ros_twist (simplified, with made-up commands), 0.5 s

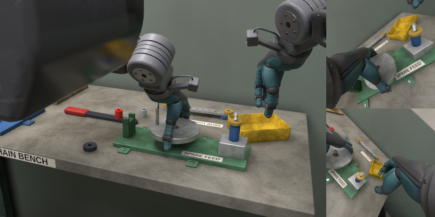R 475 -258 125, 0 0 -100, 95 30 0, 38, tips 15 21 124, 21 73 125, 4 74 125, -12 74 121. L 445 -70 38, -1 1 -100, -100 1 1, 96, tips 18 4 124, 22 -119 114, 3 -118 118, -13 -114 117. Base. Camera -218 -278 383, 87 31 -38, 34 -94 1

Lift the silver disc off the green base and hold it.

right_twist: {linear: {x: 0.000, y: 0.000, z: 0.000}, angular: {x: 0.00, y: 0.00, z: 0.00}}
right_gripper: {position: 0.038}
right_thumb: {thumb_x: 0.000, thumb_y: 0.000, thumb_z: 0.000}
right_index: {index_x: 0.000, index_y: 0.000, index_z: 0.000}
right_middle: {middle_x: 0.000, middle_y: 0.000, middle_z: 0.000}
right_ring: {ring_x: 0.000, ring_y: 0.000, ring_z: 0.000}
left_twist: {linear: {x: 0.000, y: -0.001, z: 0.011}, angular: {x: 0.00, y: 0.00, z: 0.00}}
left_gripper: {position: 0.093}
left_thumb: {thumb_x: -0.003, thumb_y: 0.001, thumb_z: 0.001}
left_index: {index_x: 0.000, index_y: 0.000, index_z: 0.000}
left_middle: {middle_x: 0.000, middle_y: 0.000, middle_z: 0.000}
left_ring: {ring_x: 0.000, ring_y: 0.000, ring_z: 0.000}
cmd_vel: {linear: {x: 0.000, y: 0.000}, angular: {z: 0.000}}
